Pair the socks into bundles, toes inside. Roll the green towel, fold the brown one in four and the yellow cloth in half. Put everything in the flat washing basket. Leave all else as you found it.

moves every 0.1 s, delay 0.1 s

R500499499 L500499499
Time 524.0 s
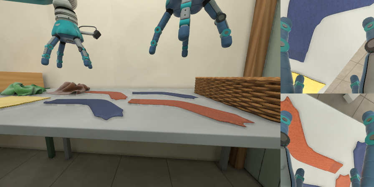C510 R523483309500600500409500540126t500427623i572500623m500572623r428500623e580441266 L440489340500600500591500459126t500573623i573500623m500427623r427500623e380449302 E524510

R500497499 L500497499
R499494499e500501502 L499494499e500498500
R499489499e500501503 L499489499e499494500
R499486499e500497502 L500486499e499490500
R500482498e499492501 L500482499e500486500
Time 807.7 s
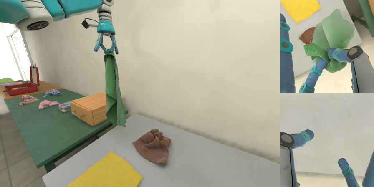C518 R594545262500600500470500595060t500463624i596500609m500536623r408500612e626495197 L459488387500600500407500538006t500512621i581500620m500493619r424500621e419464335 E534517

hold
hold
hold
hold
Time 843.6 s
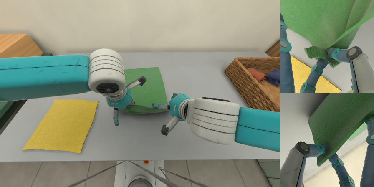C555 R531589299497581559496441581001t500493621i575500622m500507620r417500619e601533248 L482589298500598520598505479004t500511621i583500619m500494620r424500621e414527268 E500554

R501517479498500500500 L499516480497500501500e503517477
R501516479498500500500 L499516481497500500500e502513481
R501515479498500500500 L499515481497500500500e501508486
R500515479498500500500 L499515481497500501500e501507489
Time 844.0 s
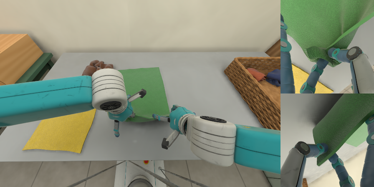C555 R531596292498582557496443582001t500492621i575500622m500507620r417500619e601535244 L483595291500599516598504479004t500511621i583500619m500494620r424500621e414532261 E500554

R500515479498500500500 L499515481497500501500e501506490
R501516480498500500500 L499515481497500500500e501506490
R501515480498500501500 L499515481497500500500e501505490
R501515479498500501500 L499515482497500500500e502506489
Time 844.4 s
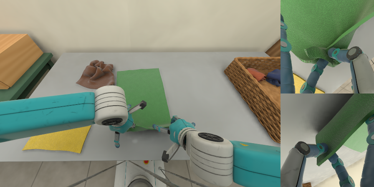C555 R532603284498584554496446584001t500492621i575500622m500507620r417500619e600537239 L483602283500599512598503478004t500511621i583500619m500494620r424500621e415535257 E500554

R501515479498500500500 L499515482497500500500e503508484
R500515480498500500500 L499514481497500500500e504510480
R500515481498501500500 L499514481497500501500e504508482
R501514481498501500500 L499513483497500501500
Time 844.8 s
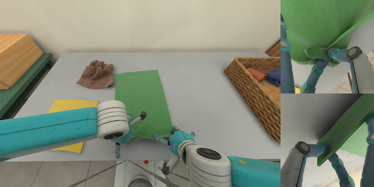C555 R532610276498586552496448586001t500492621i575500622m500507620r417500619e600538234 L483609275500600508598501478004t500511621i583500619m500494620r424500621e416538250 E500554

R501508487 L499508489
R500502494499500501500 L499502496499500500500
hold
hold
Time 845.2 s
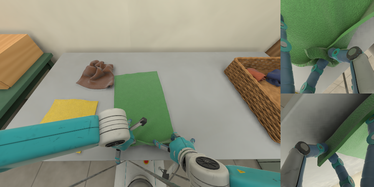C555 R532613272498587550496450587001t500492621i575500622m500507620r417500619e599539231 L484612272500600506598501479004t500511621i583500619m500494620r424500621e417539247 E500554

hold
R499500498t500518487m500476481 L497497496505501501500
Rt500517488m500478483r498500498 L495494492509502501500e492504485
R498500498t500512492i506500497m500483489r496500497 L494494490511502501500e492506477
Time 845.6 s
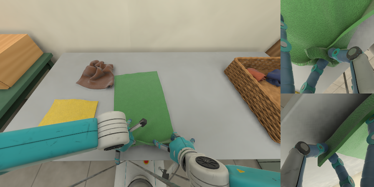C555 R532613272498587550496450587001t500492621i575500622m500507620r417500619e599539231 L483610271500599512597503477004t500511621i583500619m500494620r424500621e416540244 E500554

R498500498t500500499i514500492m500498499r494500496 L494494491512502502500e494507473
Rt500492502m500509503r489500492 L495495492512503502500e496506472
R500500499t500491502i516500489m500511503 L495497494511503502500t500479486e496505474
Rt500491502i513500490m500512503r494500495 L496498495507502501500t500480487m500524481e496502482
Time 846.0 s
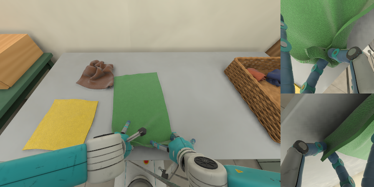C555 R532614272498587550496450587013t500486622i589500614m500512622r410500614e598539232 L481609268499596529596509475003t500510621i583500619m500494620r424500621e414542233 E500554

R498499498i507500494m500507502r497500497 L497498495504501500500t500483489m500521484r501500500
R499499498499500500500r497500497 L497499496t500487492i501500499m500516489
R500499497498500500500t500497500m500503500r496500497 L498499496t500488493i502500499m500514490e499501492
R500498497t500498500i501500500 L498499497501500501500t500492496i504500497m500510494r494500498e500501492
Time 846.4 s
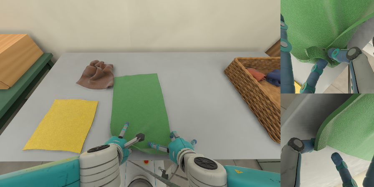C555 R531614271498587549496451587025t500481623i596500609m500519623r410500613e598539231 L480609267499595532596510475004t500511621i582500619m500493620r425500622e413543230 E500554

R500498497499500500500t500497500i500500501m500503500 L498499496501501501500t500500499i509500493m500498500r487500493e499501495
R500499496i500500501r497500497 L498499496501501500500t500506501i513500490m500490502r484500491
R500499496499500500500t500497500m500503500r497500497 L498499497t500506501i513500490m500490502r487500491
R500499496498500500500r497500497 L498499498501500500500t500509501m500487502r490500492
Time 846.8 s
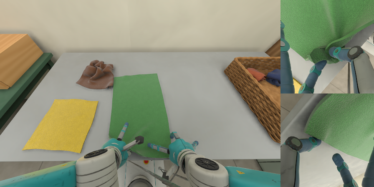C555 R532614270498588547496453588032t500477623i596500609m500522623r407500611e599539231 L479609265499594533596511474017t500516622i591500613m500486622r409500613e412543227 E500554

R501499496t500497500m500503500 L498499497t500505501m500493501r496500496
R501499497499500500500 L498499497501501501500t500506500i502500498m500494500r496500496
R500499496499500500500t500497500m500503500 L498499498502501501500t500504500m500496500
R500499497498500500500e501499503 L499499498t500505500m500495500
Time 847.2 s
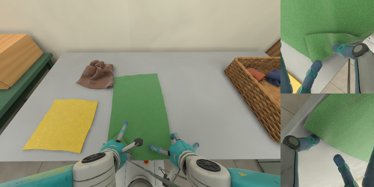C555 R532614268498589546496454589037t500475623i596500609m500525623r407500611e599539231 L478609265498594535596512473031t500522623i596500609m500478623r408500612e411543227 E500554

R500499497t500498500m500503500e501499504 L499499498501500500500t500504500
R500498498499500500500 L498499499t500505500m500495500
R500498497499500500500t500498500m500503500 L498499499501501500500m500496500
R500499498499500500500t500498500 L498499499t500505500m500494500
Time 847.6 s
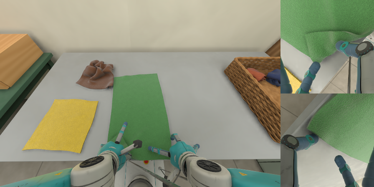C555 R532614267498590544496456590042t500472623i596500609m500528623r407500611e599539231 L477609264498593536595512473043t500528623i596500609m500472623r408500612e410543226 E500554

R501499499498500500500t500498500m500502500 L498498499501502500500m500496500
R500497500495499500500 L498497500498506501500
R499494502492499499500t500499500m500501500 L498495502494511503500
R499489504491499499500m500501500 L498491504492513503500
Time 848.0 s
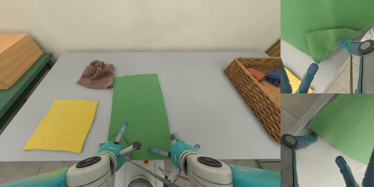C555 R532613267498592539495461592046t500470623i596500609m500530623r406500611e600538232 L477608264499594535593513466050t500532623i596500609m500469623r408500612e409542227 E500554

R498485505491499500500t500499500m500501500 L498487505492513503500e493494522
R498483505491500499500 L498484505492513503500e494493524
R496480506491500499500m500501500 L498482505492513503500
R495477506490499500500 L498480506492513503500
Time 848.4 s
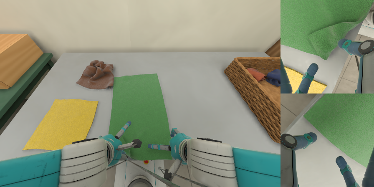C555 R531606269499597524494476597048t500469623i596500609m500531623r406500611e600537239 L476602266501598522583512445050t500532623i596500608m500468623r408500612e406539237 E500554

R496475507490499500500t500499500m500501500 L498478507492513503500
R497474508491499499500 L499477508492513503500
R496476508492499499500e497495519 L499479508492513503500
R497485504494500500500 L499487505495508502500
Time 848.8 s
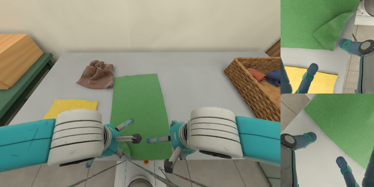C555 R529597271499599512492488599050t500468623i596500609m500531623r406500611e600535244 L475594268500599512571508430050t500532623i596500608m500468623r408500612e405537244 E500554

R499494501 L499495502
R500498499500500500500 L500498499
L500498499500500500500
hold
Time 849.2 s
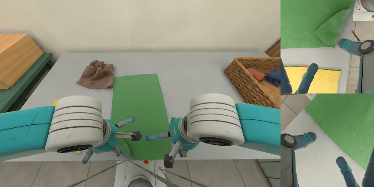C555 R529594272499600509492491599050t500468623i596500609m500531623r406500611e599534248 L475592269500600509568507427050t500532623i596500608m500468623r408500612e405536248 E500554

hold
hold
L500500499
hold
L500500500
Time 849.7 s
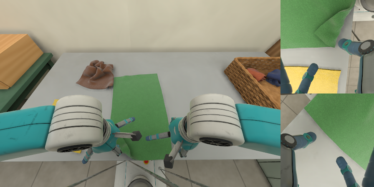C555 R529594272499600509492491599050t500468623i596500609m500531623r406500611e599534248 L475592269500600509568507427050t500532623i596500608m500468623r408500612e405536248 E500554

hold
hold
hold
R498501494t500501500m500499500 L499502500499507501500t500498500m500503500
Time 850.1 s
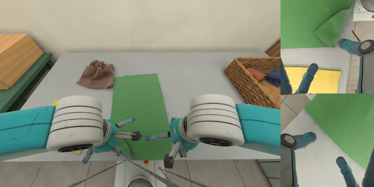C555 R529594272499600509492491599050t500468623i596500609m500531623r406500611e599534248 L475592269500600509568507427050t500532623i596500608m500468623r408500612e405536248 E500554

R497504489m500498499 L499505501499514501500t500494499i498500502m500509498r497500498e497494512
R496506486499501500500t500505498i499500501m500493498r498500499 L499506501499516501500t500498500i500500501m500502500r496500496
R496506487t500503500i500500499m500497500r497500498 L499506500498516501500t500493498i497500502m500510497r498500498
R496506488t500504499i499500500m500496499r498500498 L499507500498516500500t500499501i501500499m500500501r497500498
